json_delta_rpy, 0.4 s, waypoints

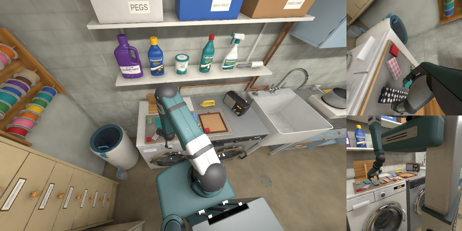R 495 93 76, 30 -36 -88, 67 74 -7, 33, tips 15 14 124, 15 80 125, 6 44 74. Base. Camera 12 152 958, 58 -17 -79, -28 -96 0

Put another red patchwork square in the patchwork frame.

{"arm": {"position": {"x": 12.5, "y": 132.5, "z": -16.4}, "rotation": {"roll": 2.4, "pitch": -3.5, "yaw": 13.0}, "grip": 0.35, "thumb": {"thumb_x": 0.1, "thumb_y": -0.2, "thumb_z": 0.0}, "index": {"index_x": 0.0, "index_y": 0.4, "index_z": 0.0}, "middle": {"middle_x": -0.3, "middle_y": 0.1, "middle_z": -0.7}}}
